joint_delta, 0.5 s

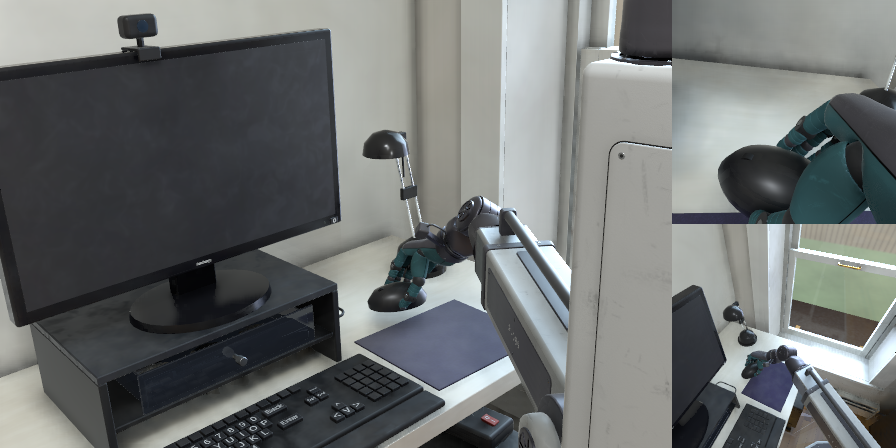R joints 37 94 59 36 -58 -12, 637 -283 64, 28 39 -88, 90 -43 9, 57, tips 16 11 123, 21 82 123, 4 85 123, -13 82 119, -28 79 107. Torso joints 460. Camera -228 555 618, 73 -60 -33, -64 -76 -6

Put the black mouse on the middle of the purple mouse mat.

R597487456577402352485t501542486i500477497m500485497r500493500l500500500
